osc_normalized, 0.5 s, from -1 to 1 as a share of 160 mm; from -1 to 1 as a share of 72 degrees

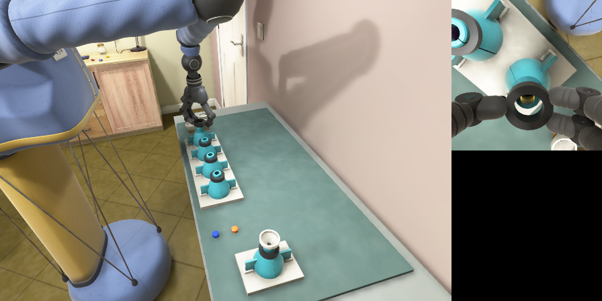R 560 39 125, -1 0 -100, -71 70 0, 39, tips 0 -31 158, 15 30 160, -15 31 160. Base. Camera 551 -954 668, 9 81 -58, 99 -16 -6

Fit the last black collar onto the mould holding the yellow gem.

[-0.001, -0.002, -0.131, -0.005, -0.002, 0.001, 0.68, 0.000, 0.000, 0.000, 0.000, 0.000, 0.000, 0.000, 0.000, 0.000, 0.000, 0.000, 0.000]
